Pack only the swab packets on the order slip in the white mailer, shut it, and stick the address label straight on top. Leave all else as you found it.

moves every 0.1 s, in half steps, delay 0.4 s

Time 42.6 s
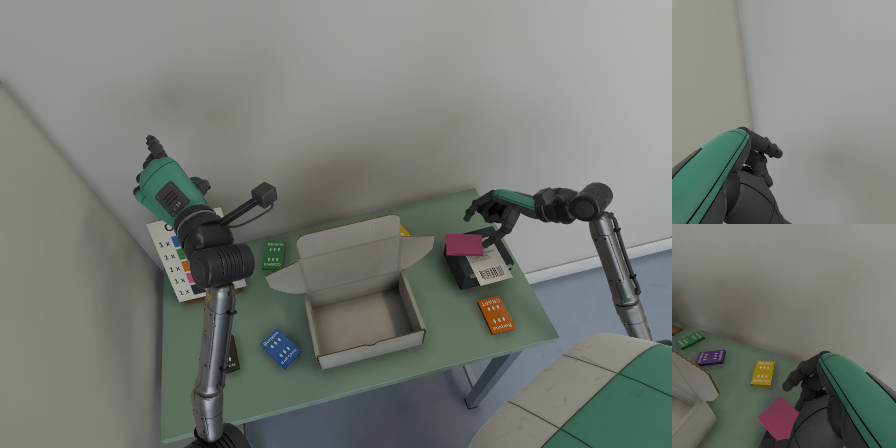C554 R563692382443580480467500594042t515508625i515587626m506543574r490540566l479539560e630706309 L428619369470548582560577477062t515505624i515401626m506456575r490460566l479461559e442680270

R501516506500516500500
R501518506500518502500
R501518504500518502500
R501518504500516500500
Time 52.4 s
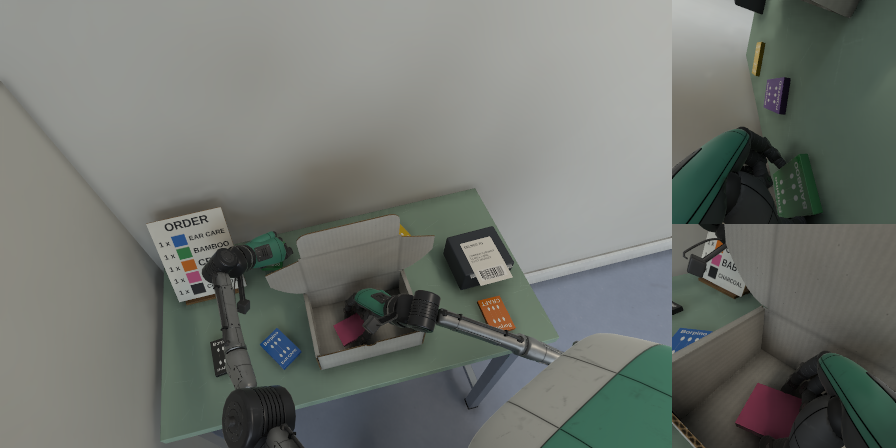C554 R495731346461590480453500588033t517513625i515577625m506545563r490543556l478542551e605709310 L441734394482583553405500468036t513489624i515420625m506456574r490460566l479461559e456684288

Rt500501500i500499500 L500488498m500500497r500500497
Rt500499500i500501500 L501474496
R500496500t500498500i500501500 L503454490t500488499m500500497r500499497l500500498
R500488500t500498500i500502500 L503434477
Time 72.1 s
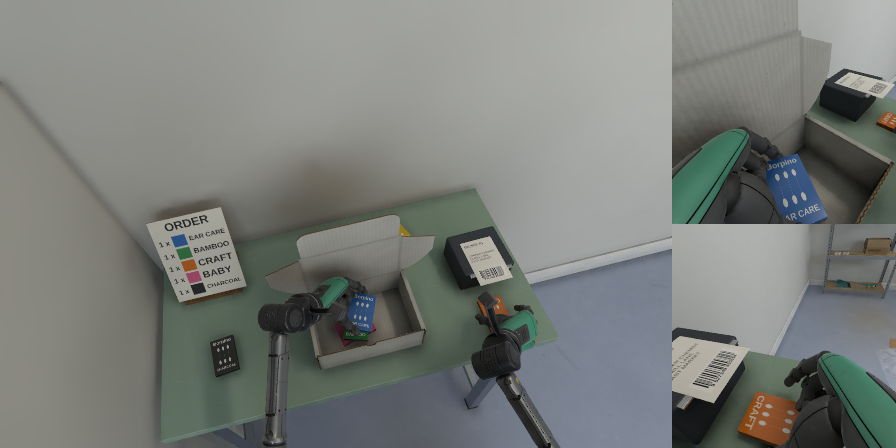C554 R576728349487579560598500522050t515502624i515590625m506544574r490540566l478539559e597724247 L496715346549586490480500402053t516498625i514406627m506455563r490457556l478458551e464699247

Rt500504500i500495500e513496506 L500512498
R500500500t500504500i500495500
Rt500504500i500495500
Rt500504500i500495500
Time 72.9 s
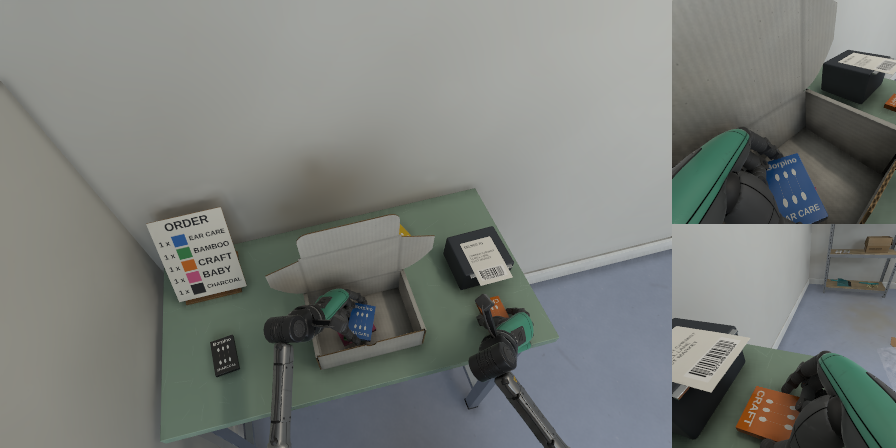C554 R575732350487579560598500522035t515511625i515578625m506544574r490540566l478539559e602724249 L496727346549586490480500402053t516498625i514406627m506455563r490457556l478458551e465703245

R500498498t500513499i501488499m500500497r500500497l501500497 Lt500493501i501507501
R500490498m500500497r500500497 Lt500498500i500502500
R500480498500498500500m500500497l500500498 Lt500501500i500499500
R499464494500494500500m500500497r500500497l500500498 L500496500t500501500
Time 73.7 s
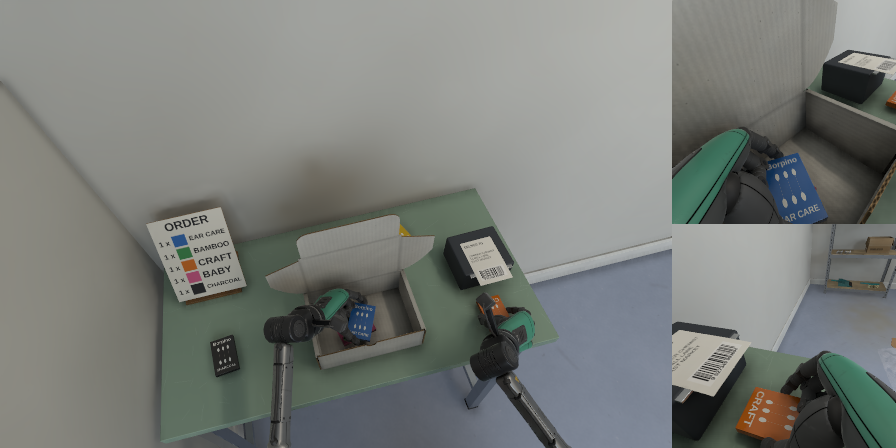C554 R575729349486579560597500523033t515512624i515576626m506544568r490540561l479540555e602723249 L496727346549586490480500402055t515500625i515405626m506455563r490457556l478458551e465703245

R445454484500442500500e525494505 L480430489500490500500t500504500m500501506r501503503l501503503
R426458492500440498500 L458432478500476498500t500503500i500498500r500502506l500502505
R413460498497438496500i501488498m500501499r500501499l500501499 L437442469499460496500t500502500i500497499m500500506r500501504
R399464502497438496500 L419462459499450494500m500500505l500500502
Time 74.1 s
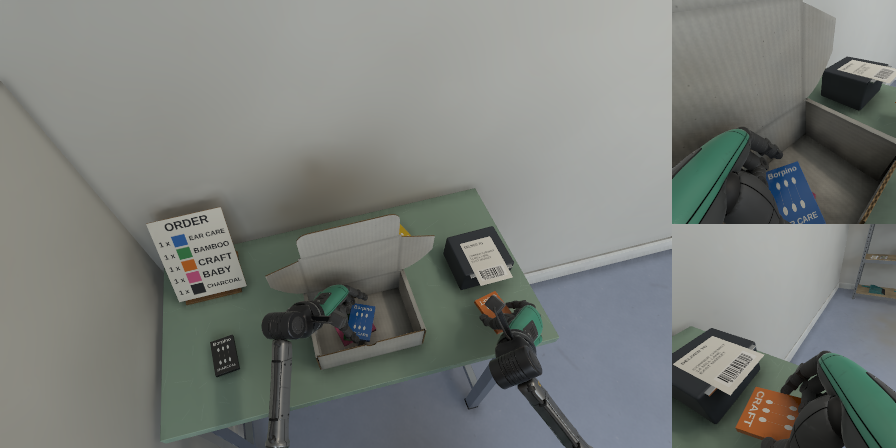C554 R572717345473579555589500545033t515513624i515576626m506544565r490541558l478541552e609722251 L496721346549586490480500402059t515503625i515402626m506455563r490457556l478458551e465702246

R392466505499438496500 L411480456499444494500m500501505r500500502l501500502
R388470506499440496500r499501499e483454551 L409498456499440496500i500499500r500500502
R386474508497440494500e486440559 L411508458501440496500r500500502
R388478510497438494500e484430559 L412520464501440496500r500500502l500500502
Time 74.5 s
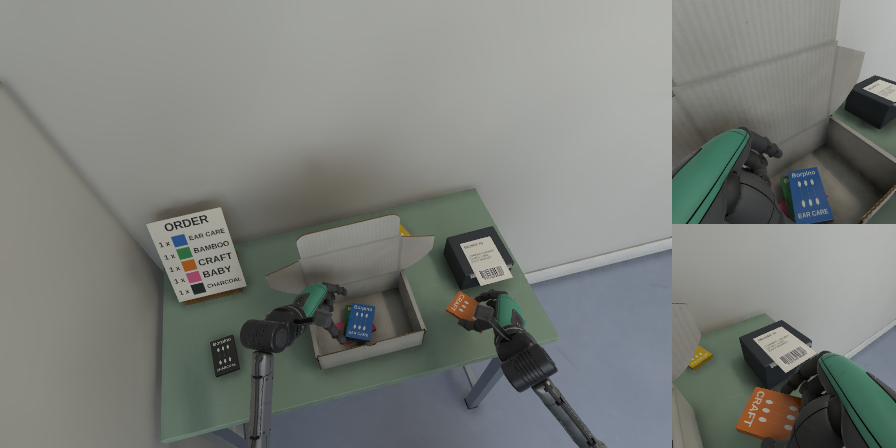C554 R554709343453581536561499579033t515513624i515576626m506545563r490542557l478541551e611720254 L485707341552586502503501400064t515507625i515401626m506456570r490460561l478461556e458702241

R388484508497438496500e484422557 L411528472502440498500r500500502
R394494509498440498500e477420550 L410534479504440497500r500500502l500500502
R403504512498442500500e454434533 L413536484504440497500
R415514512500446502500e438452517 L416538492504438497500
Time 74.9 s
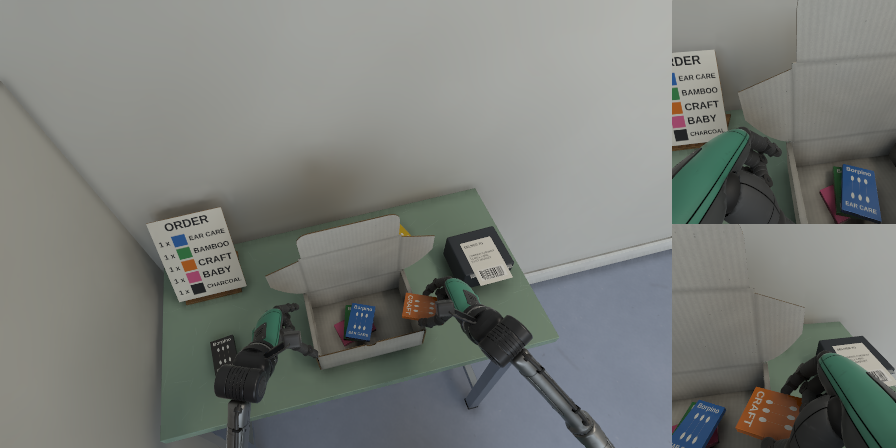C554 R529703344446583511519499598033t515513624i515576626m506545563r490543556l478542551e607710264 L465707333548584526546501411064t515507624i515399625m506457574r490460564l479461557e449709226

R425524511501452504500 L419538497503438495500
R447524510501466504500 L423538501501438496500
R468518505501480504500 L430534502502438498500
R486510502500490502500 L437530501502438498500
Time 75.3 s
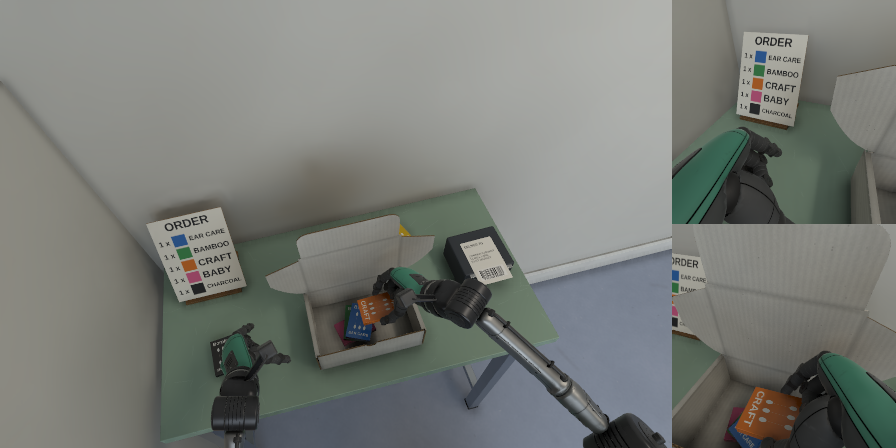C554 R507702345448584485475501597033t515513624i515576626m506545563r489543556l478542551e600694275 L446713329533582548580502441064t515507624i515399625m506457574r490460566l478461560e447714215

L447528499502440498500
R500500500 L457526498500442498500
L467522497500446498500
L479516495500458498500
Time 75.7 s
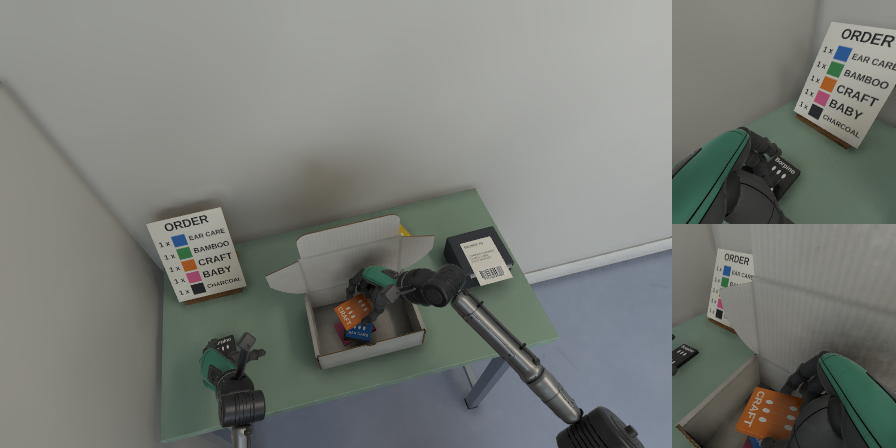C554 R497707346451583474453500588033t515513624i515576626m506545563r489543556l478542551e588687275 L429720329510579560598501483064t515507624i515399625m506457574r490460566l478461560e452717216

L489512495498472498500
L497506496498486498500
hold
L500500500
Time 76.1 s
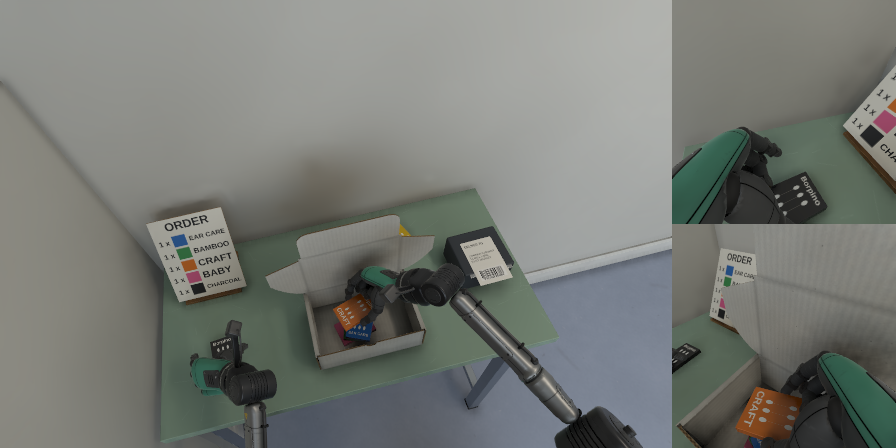C554 R497707346451583474452500588033t515513624i515576626m506545563r489543556l478542551e587687275 L419725328486578560597500523064t515507624i515399625m506457574r490460566l478461560e459718224

hold
R500500500 Lt500498500i500501500
R500512500 L502502502t500496500i500504500
R502526500 L504508501t500496500
R504544501 L507514503t500496500i500504500
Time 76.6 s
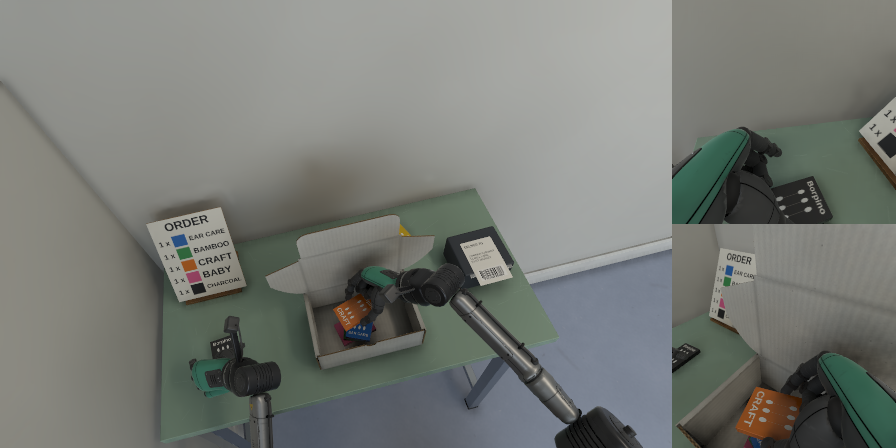C554 R497707346451583474453500588033t515513624i515576626m506545563r489543556l478542551e587687275 L418726328481579558595499532064t515507624i515399625m506457574r490460566l478461560e461717228

R504554501 L507520505t500496500i500505500
R502552502 L507524505t500496500i500505500
R502540500 L505526505t500497500i500504500
R502524500 L503520504t500497500i500504500
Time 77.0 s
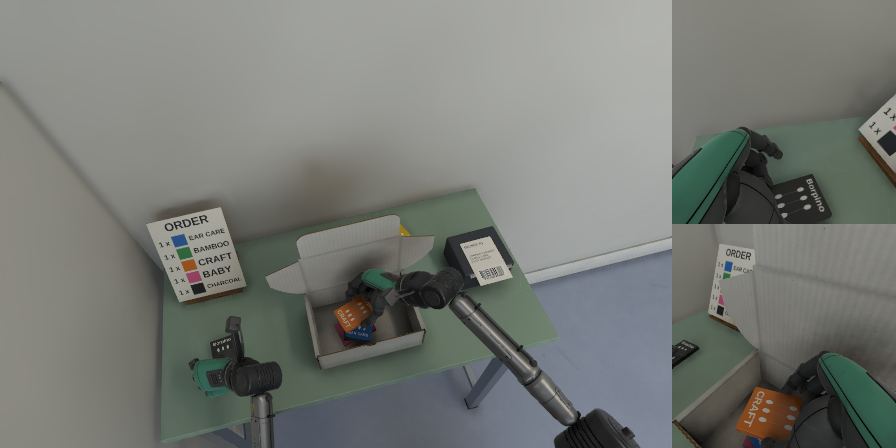C554 R497711346451583474453500588033t515513624i515576626m506545563r489543556l478542551e587688275 L418727328481579558595500532058t515503625i515403625m506457574r490460566l478461560e462717228

R500512500 L500514500t500497500i500505500e495500497
L500508500t500497500
Lt500497500i500505500
R500500500 Lt500497500i499505500
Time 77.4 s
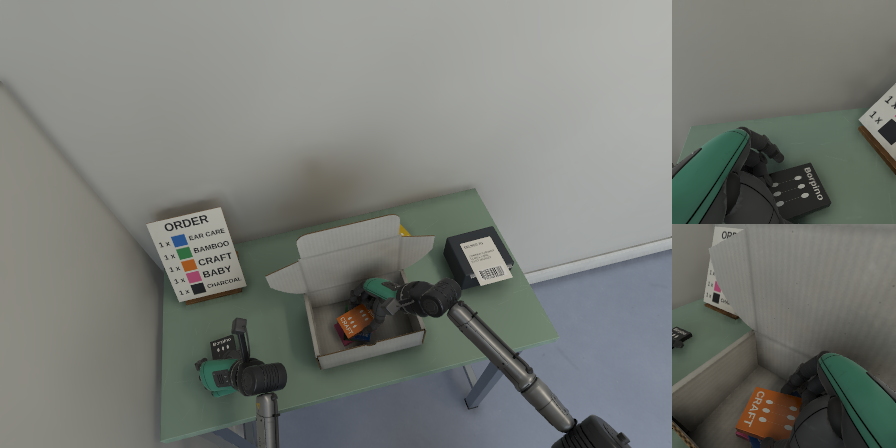C554 R498722346451583473453500588033t515513624i515576626m506545563r489543556l478542551e587692273 L419732329481579558595500532050t515498625i515409625m506457574r490460566l478461560e463718228

L500506502t499497500i499506500
Lt499496500
hold
Li499506500
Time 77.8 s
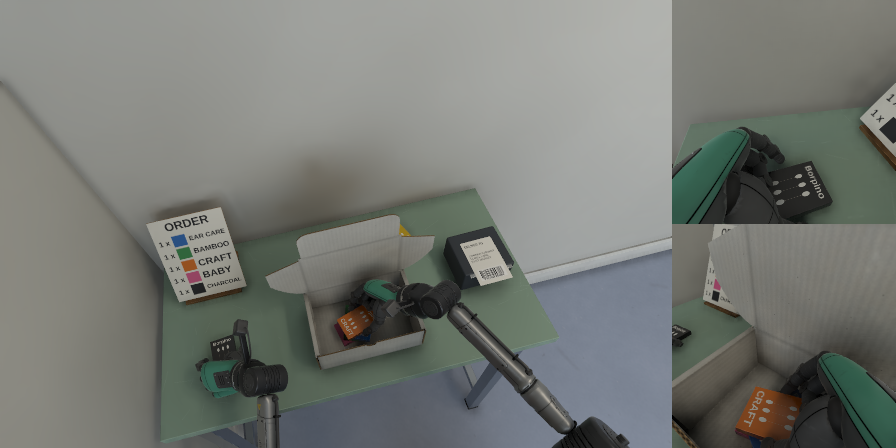C554 R498722346451583474453500588033t515513624i515576626m506545563r489543556l478542551e587692273 L419733329480579558595500532047t516496625i516411625m506457574r490460566l478461560e462718227

Lt499496500
hold
Li499506500
Lt499497500
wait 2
L502502500t500497500
L502500500i500506501
Lt500497500i499500500
Lt500497500i500499500
hold
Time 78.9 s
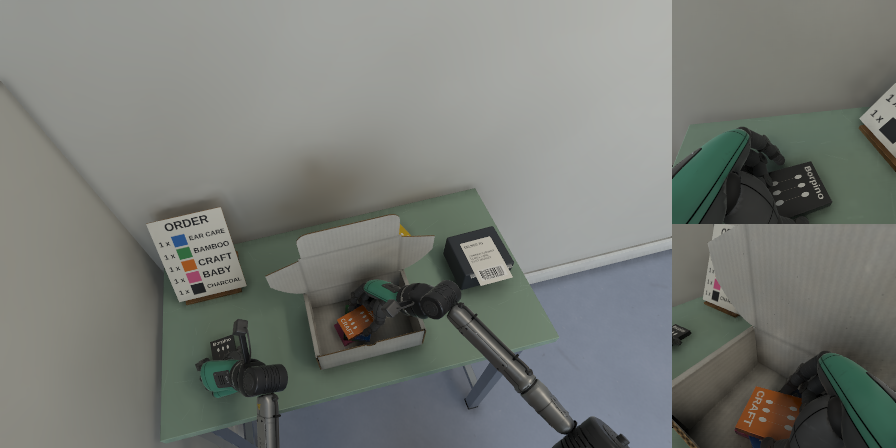C554 R498722346451583474453500588033t515513624i515576626m506545563r489543556l478542551e587693273 L419733329480579558595500532041t516491625i515413625m506457574r490460566l478461560e462718227

L500500500t500497500
Lt500497500
Lt500497500
Lt500497500
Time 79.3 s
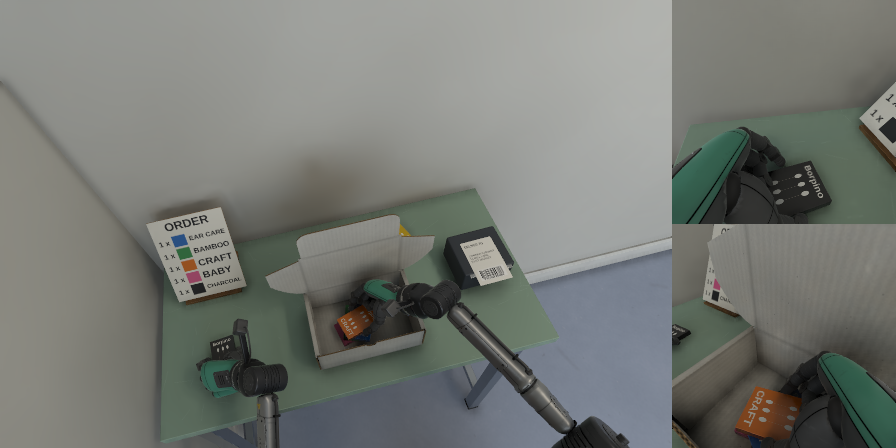C554 R498722347451583474453500588033t515513624i515576626m506545563r489543556l478542551e587693273 L419733329480579558595500532037t515488625i515415625m506457574r490460566l478461560e462718227

Lt500497500
Lt500497500
Rt501509499i501491498 L500498500t500497500
Rt500503500i500497500 L500492500t500501500i500501500
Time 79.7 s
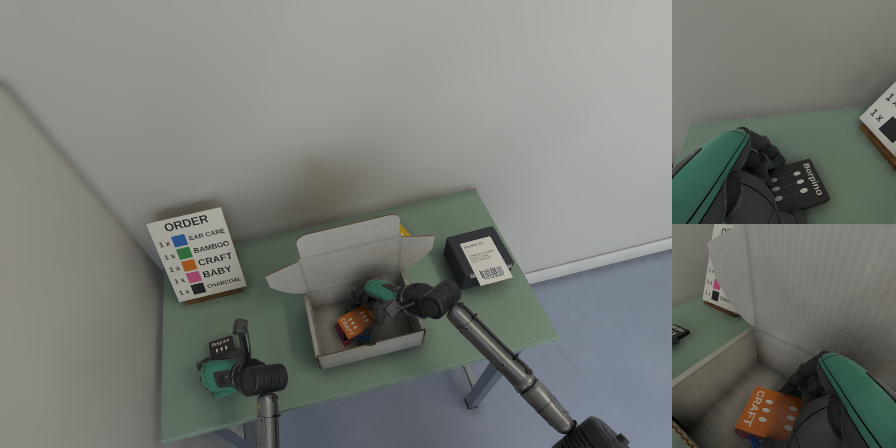C554 R498722347451583474453500588033t515513624i515576626m506545563r489543556l478542551e587693273 L419733329481579558595500532034t515484625i515415625m506457574r490460566l478461560e462718227

Rt500499500i500501500 L502480500500502500500t500497499i500506500l501500499
R500496500t500499500i500501500 L508462499500506500500t500493499i500510500m500500497r500500497l501500498
R500492500t500498500i500501500 L518448499500512500500t501489498i501512499l501500497
R500482498t500498500i500502500 L539440503500528502500m500500497r500500497
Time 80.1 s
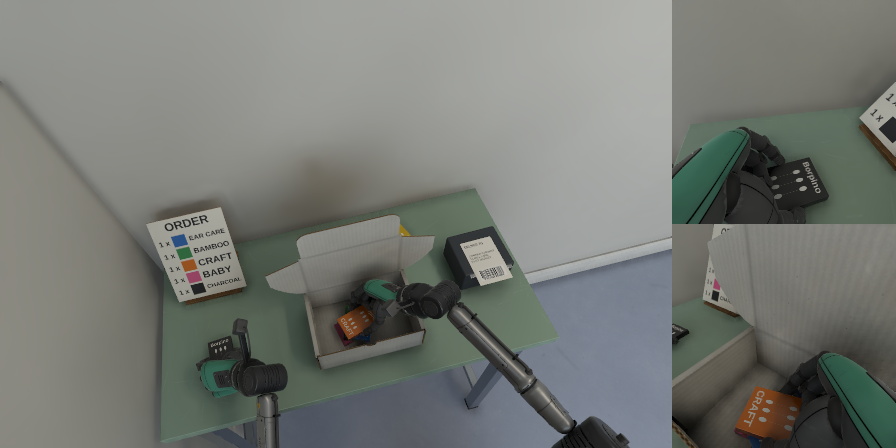C554 R498722347451583474453500588033t515512624i515576625m506545563r489543556l478542551e587693273 L419733329481579558595500532031t515482625i515414625m506457574r490460566l478461560e462718227

R502470498t500495500i500507500m500500502r500499501l500499501 L560438508498542502500t501488498i501511499m500500497r500500497l501500497
R512454500500502502500t500494500i500509500m500499505r501497503 L578440511498554500500m500500497r500500497e484498490
R524444501498506502500t500497500m500498507r500498506l501498505 L591444517500560498500m500500497r500500497l500500498e485496492
R553448501498512502500m500499507r500499504l501499504 L596454519500562498500m500500497r500500497l500500498
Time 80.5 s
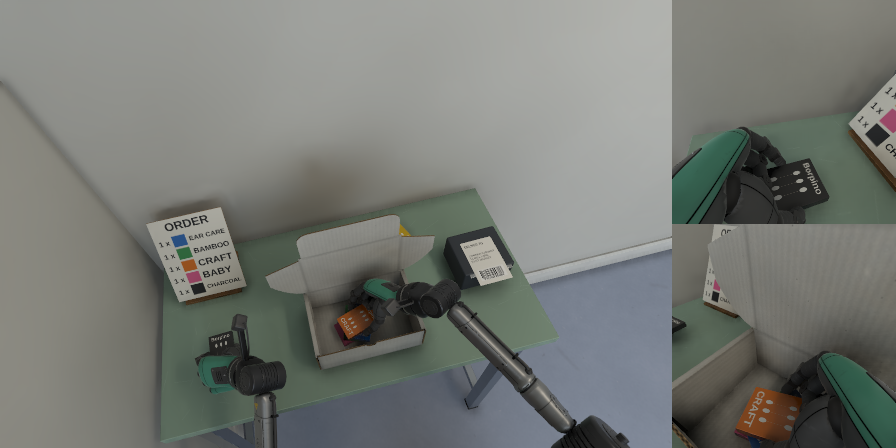C554 R498721347451583474453500588037t515510624i515578626m506545563r489543556l478542551e587692273 L423724330485579559597500525029t515481624i515417625m506457571r490460563l479461557e462717228

R579456501499518504500t500501500m500500506r500500503l501499506 L596462521502562500500
R599468502499522506500r500501504e590528493 L596470521502564500500m500500497r500499498l500499498
R609472503497526507500r500500504l500499503 L594476521502564498500
R615476502497526507500m500500501l500500502 L588484520502562498500
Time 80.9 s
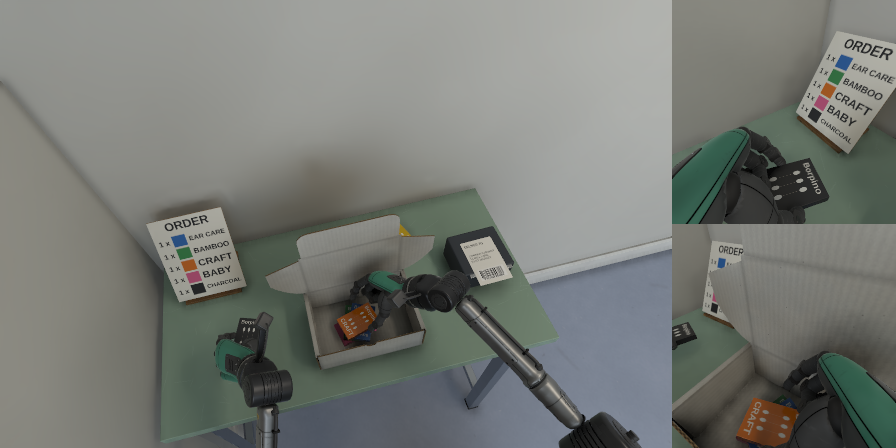C554 R501711347449582475456500590045t515505624i515587626m506543569r490540560l478540554e590691274 L441712333510580559599499485029t515481624i515417625m506457568r490460560l479461554e459717226

R615476502497526507500r500500502 L584492520502562500500m500499498r499499499l500499499
R609476503497526505500 L580496521504562499500
R602478504497524505500 L578500521502562500500
R577484503499516504500 L574502522502562500500m500499500r500499499l500499499
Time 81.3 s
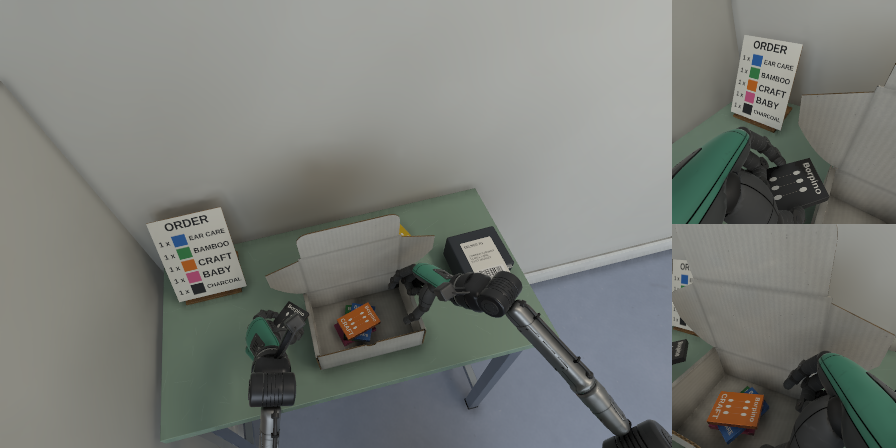C554 R523704348442580484473499596045t515506624i515587626m506544574r490540565l478539559e608697273 L462706337536580549581499442029t515481624i515417625m506457564r490459558l479460552e458716227

R551490501498510502500 L572506522502562498500
R524496501 L568510523502560498500
R508498501500502500500 L562510521502554500500
R500500500 L547508518502542500500
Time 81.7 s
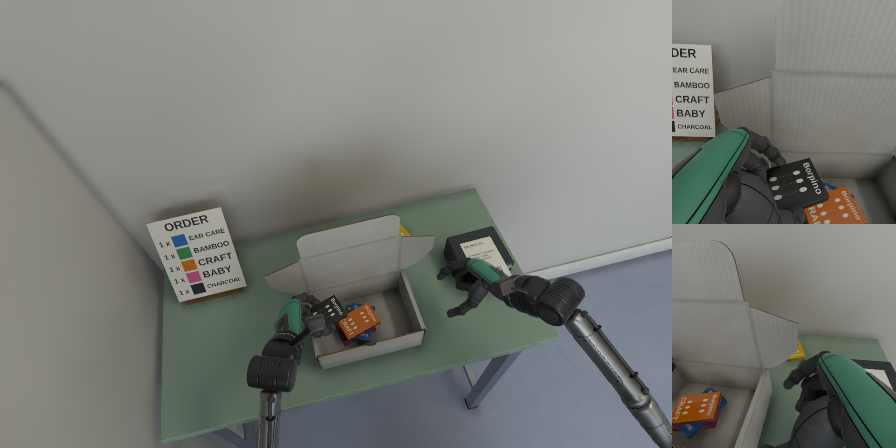C554 R546699348437577495491499600045t515506624i515587626m506543574r490540566l478539560e624701267 L480706341554580528547499411029t515481624i515417625m506456563r490458557l478459551e459713231

L532506512502528498500
L517502506500512498500
hold
hold
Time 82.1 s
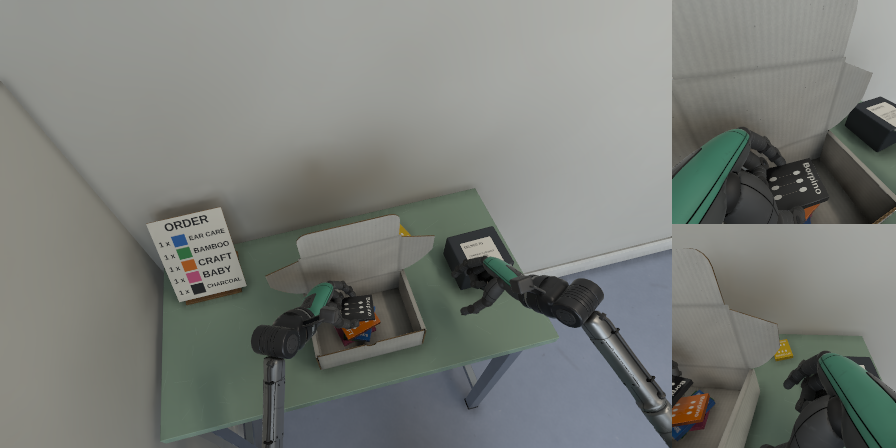C554 R550698349436577497495500600045t515506624i515587626m506543574r490540566l478539560e629701265 L495708344561579503506500400030t515481624i515417625m506455563r490458556l478458551e462707240

hold
L496506501
L494514499
L494530499
L494544499
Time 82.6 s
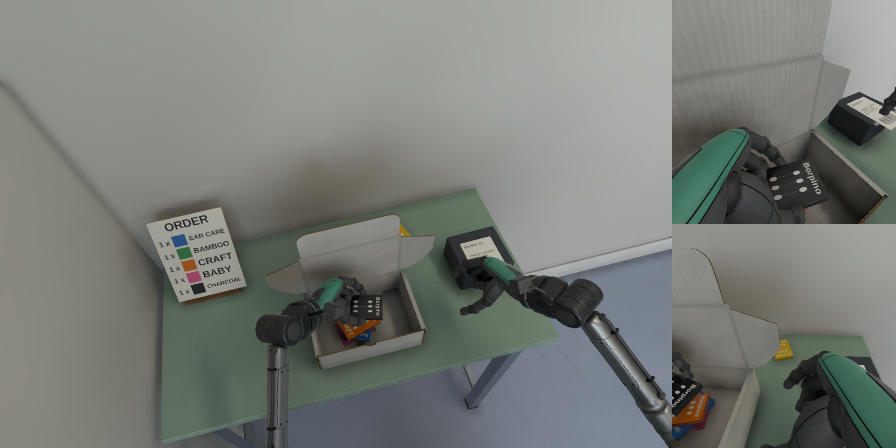C554 R550698349436577497494500600045t515506624i515587626m506543574r490540566l478539560e629701265 L498708345562579498497499400030t515481624i515417625m506455563r490458556l478458551e465704244

L496548499
L498540500
L500528500
L500514500
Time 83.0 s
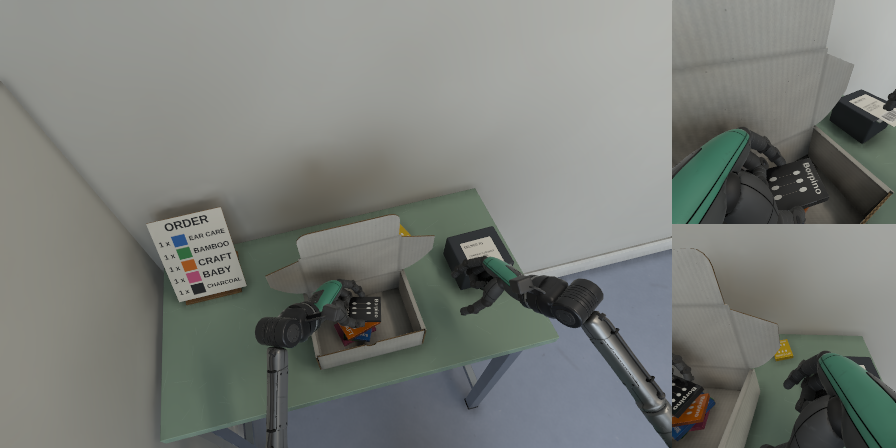C554 R550698349436577497494500600045t515506624i515587626m506543574r490540566l478539560e629701265 L497712345562579498497500400030t515481624i515417625m506455563r490458556l478458551e465705243

hold
hold
hold
hold
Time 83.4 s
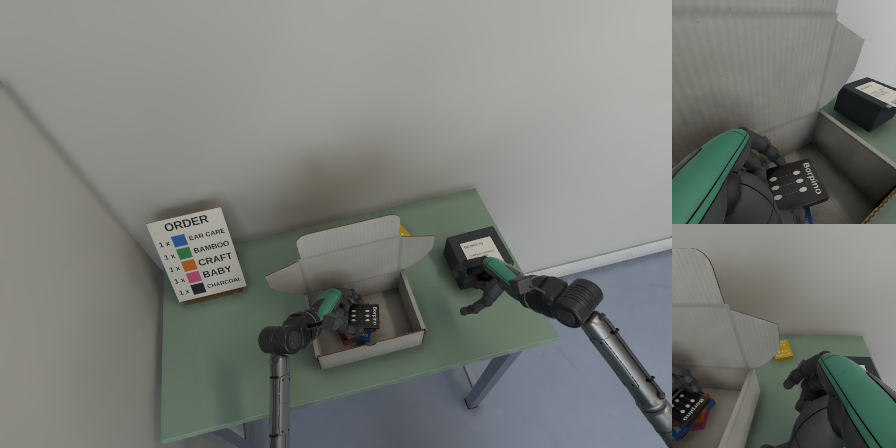C554 R550698349436577497494500600045t515506624i515587626m506543574r490540566l478539560e629701265 L496721345562579498497499400030t515481624i515417625m506455563r490458556l478458551e465708241

R492482497506502497500t500502500i500498500 Lt500491499i500508500r500499500
R477462495511502492500t500504500i500496500 Lt500497500i500503500r500499500
R459436494522502485500 Lt500501500i500499500r500501500
R443418496531504477500t500504500i500496500 L500496498t500501500r500501500
R429406500537504475500t500504500i500496500e452446543 L500484498t500502500i500498500
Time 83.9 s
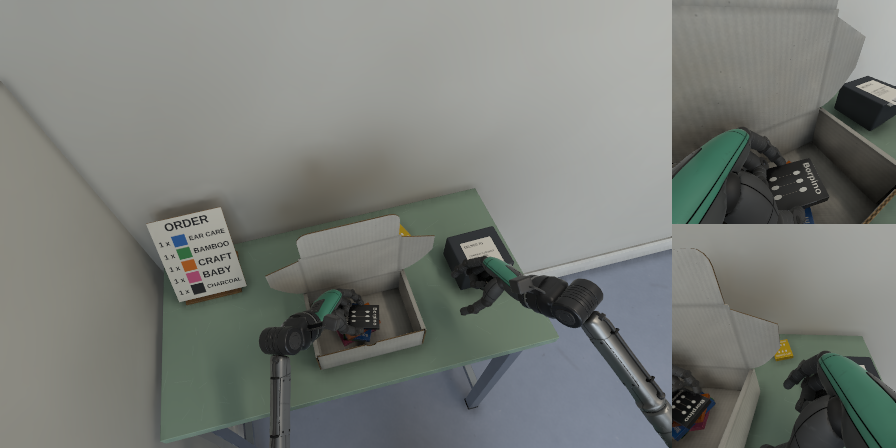C554 R550698349436577497495499600045t515506624i515587626m506543574r490540566l478539560e629701265 L496722345562579498497499400030t515481624i515417625m506455563r490458556l478458551e466708241

R422404505538504472500t500499500i501500500e442436545 L498472498t500502500i500498500
R419408514540504470500t501504500i501495500m500500499r500500499l501500499 L487458494502498500500t500504500i500496500
R414412520540504472500t500501500i500499500m500500501r500499500l501500500 L470450486502494502500t500506500i500498500m500501503r500501502l500501501
R409420525539504474500t500502500i500497500m500500501r500499500 L442452476500488500500t500506500i500501500m500501506r500503503l501502505
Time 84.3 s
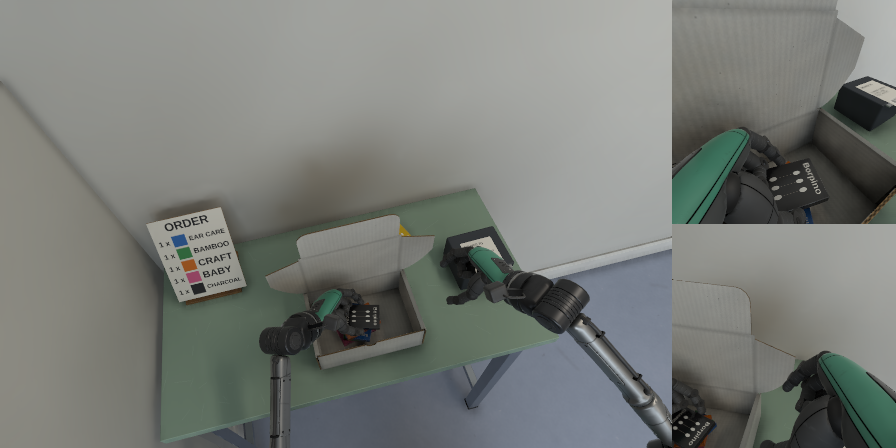C554 R540683349447584513496482598038t515510624i515582626m506543574r490540566l478539560e623696270 L496721345562579498497499400033t515483624i515415625m506455563r490458556l478458551e465708241

R405432530537506475500i500501500r500500501 L421460469500482498500i500503500m500502507r500501506l500501504
R404446534533506475500 L408470467499476496500m500500506l501502504
R408460531529504478500e410436493 L411480468499474496500t500501500m500500505r500500503l501501504
R426476523522502483500e434446489 L432490473499480496500t500501500r500500502l501501504
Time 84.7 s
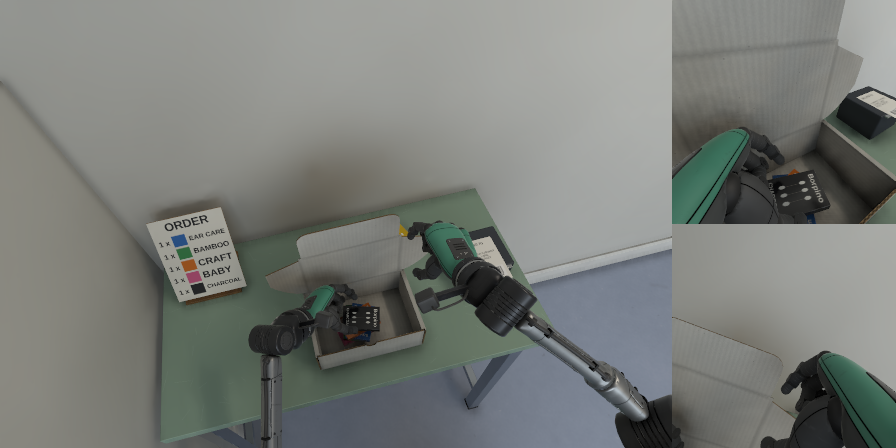C554 R523663353466585540491455589034t515513624i515579626m506543574r490540566l479539559e609682279 L492712343561579501501501400039t515488625i515412625m506456565r490459557l478459551e463707241

R452486515515500490500e458458492 L455494482499486496500m500500502r500500502
R479496509 L480498491r500500502
L496498499r500500502
R502502502
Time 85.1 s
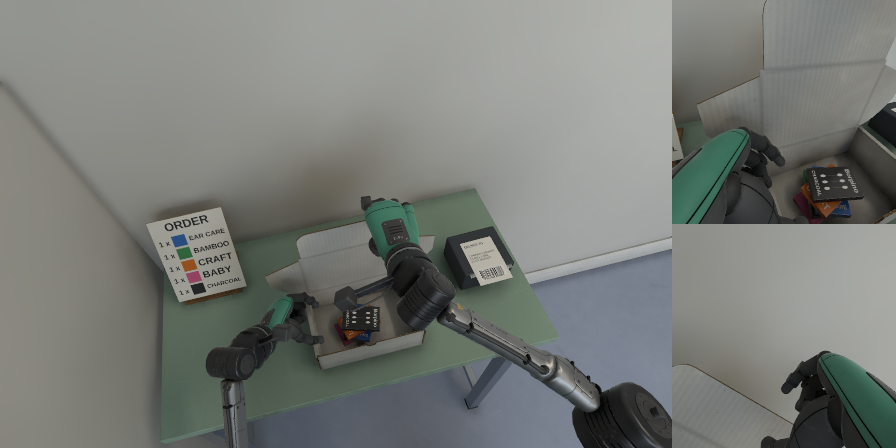C554 R504652361483579559484439577034t515513624i515580626m506543575r490540566l479539560e588667280 L473706337562577512519500402040t515491625i515415625m506456573r490460563l479461557e455708233

R500500500500500500500
R500500500
Rt500503500i500497500
R500500500t500505500i500495500 L502504500
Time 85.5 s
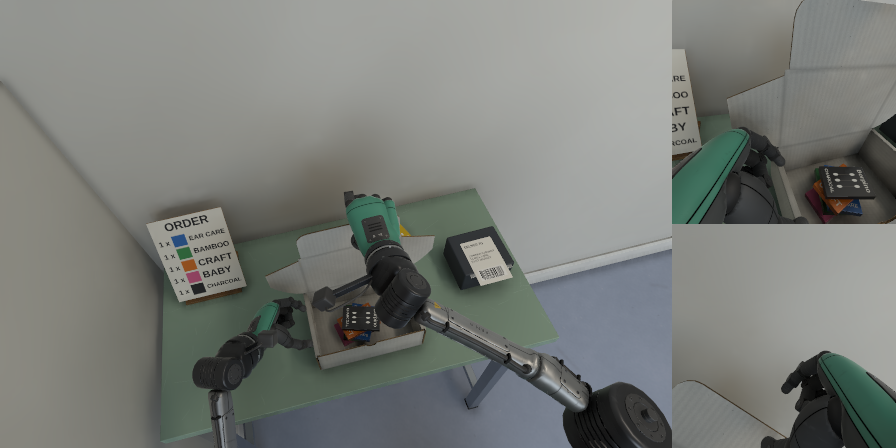C554 R499651362485577563482436575034t515513624i515580626m506543575r490540566l479539560e582661279 L469705335563576515523500403040t515491625i515415625m506456574r490460565l479461559e452709230

Rt500505500i500495500e504490501 L504508499
R498502498t500504500i500495500 L506514499
R498502498t500504500i500494500e504492499 L506516499
R498508498t500504500i500494500e504488501 L506518499
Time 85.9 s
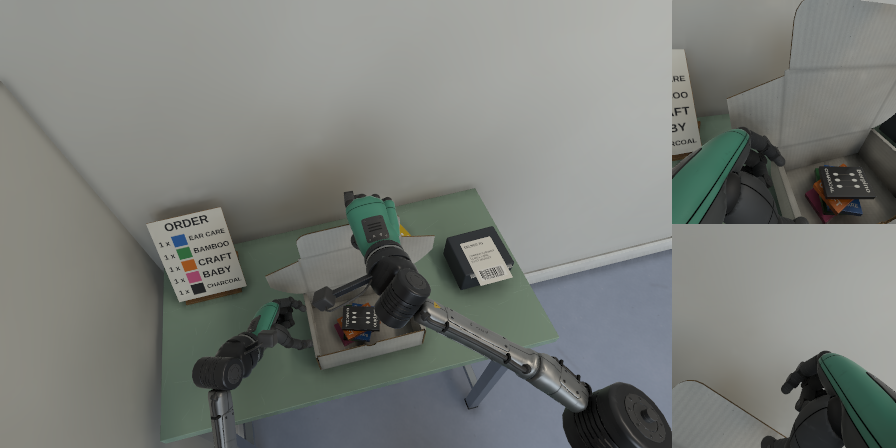C554 R499651363486577563482436575032t515514624i515578626m506543575r490540566l479539560e582661279 L469705335563576514523500403040t515491625i515415625m506456574r490460566l479461559e452709230

R498514502t500504500i500494500e506492501 L504518499
R499524504t500505500i500494500e506498501 L504518499
R499528506t500505500i500494500e504504501 L502512502
R499530506t500505500i500494500 L500506500
